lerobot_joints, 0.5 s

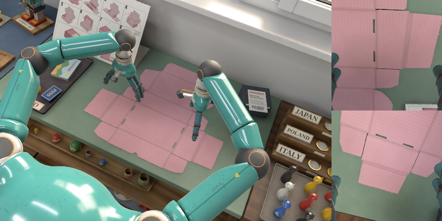R joints 125 61 -69 85 101 -103 32, 570 -165 917, -1 0 -100, 93 37 -1, 126, tips 0 -75 146, 12 74 147, -12 74 147. L joints 123 56 -68 82 97 -101 -34, 584 136 892, 0 1 -100, 0 100 1, 126, tips 0 75 145, 12 -74 147, -12 -74 147. Torso joints 311. Base. Camera -193 -300 1861, 61 20 -77, 44 -89 11
{"right_j1.pos": 125.0, "right_j2.pos": 61.0, "right_j3.pos": -68.8, "right_j4.pos": 85.3, "right_j5.pos": 101.0, "right_j6.pos": -102.8, "right_j7.pos": 32.4, "right_grip.pos": 100, "right_thumb_x.pos": 0.0, "right_thumb_y.pos": -74.9, "right_thumb_z.pos": 145.6, "right_index_x.pos": 11.5, "right_index_y.pos": 73.7, "right_index_z.pos": 146.7, "right_middle_x.pos": -11.5, "right_middle_y.pos": 73.6, "right_middle_z.pos": 146.7, "left_j1.pos": 122.7, "left_j2.pos": 55.6, "left_j3.pos": -68.2, "left_j4.pos": 82.4, "left_j5.pos": 97.1, "left_j6.pos": -101.3, "left_j7.pos": -34.4, "left_grip.pos": 100, "left_thumb_x.pos": 0.0, "left_thumb_y.pos": 75.1, "left_thumb_z.pos": 145.5, "left_index_x.pos": 11.5, "left_index_y.pos": -74.0, "left_index_z.pos": 146.6, "left_middle_x.pos": -11.5, "left_middle_y.pos": -74.0, "left_middle_z.pos": 146.6, "t1.pos": 311.3, "forward.pos": 0.0, "left.pos": 0.0, "turn_left.pos": 0.0}

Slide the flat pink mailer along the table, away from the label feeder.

{"right_j1.pos": 124.9, "right_j2.pos": 51.7, "right_j3.pos": -71.3, "right_j4.pos": 67.8, "right_j5.pos": 96.5, "right_j6.pos": -100.8, "right_j7.pos": 44.3, "right_grip.pos": 100, "right_thumb_x.pos": 0.0, "right_thumb_y.pos": -74.9, "right_thumb_z.pos": 145.6, "right_index_x.pos": 11.5, "right_index_y.pos": 73.6, "right_index_z.pos": 146.8, "right_middle_x.pos": -11.5, "right_middle_y.pos": 73.6, "right_middle_z.pos": 146.8, "left_j1.pos": 122.7, "left_j2.pos": 55.6, "left_j3.pos": -68.2, "left_j4.pos": 82.4, "left_j5.pos": 97.1, "left_j6.pos": -101.3, "left_j7.pos": -34.4, "left_grip.pos": 100, "left_thumb_x.pos": 0.0, "left_thumb_y.pos": 75.1, "left_thumb_z.pos": 145.4, "left_index_x.pos": 11.5, "left_index_y.pos": -74.0, "left_index_z.pos": 146.6, "left_middle_x.pos": -11.5, "left_middle_y.pos": -74.0, "left_middle_z.pos": 146.6, "t1.pos": 311.4, "forward.pos": 0.0, "left.pos": -0.2, "turn_left.pos": 0.0}
